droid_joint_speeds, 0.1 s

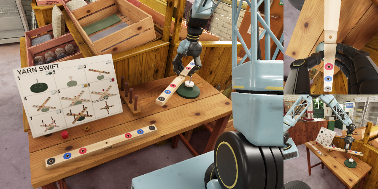R joints 20 35 -3 100 2 46 -60, 685 -255 170, 0 0 -100, 81 59 0, 30, tips 0 -31 175, 30 23 178, 0 22 178, -30 22 177. Torso joints 515. Base. Camera -56 326 705, 72 -33 -62, -37 -93 6

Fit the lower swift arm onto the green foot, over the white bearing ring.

[0.30, 0.26, 0.07, -0.51, -0.06, 0.25, -0.47, 0.90, 0.000, 0.000, 0.000, 0.000, 0.000, 0.000, 0.000, 0.000, 0.000, 0.000, 0.000, 0.000, 0.000, 0.000, 0.000, 0.00]
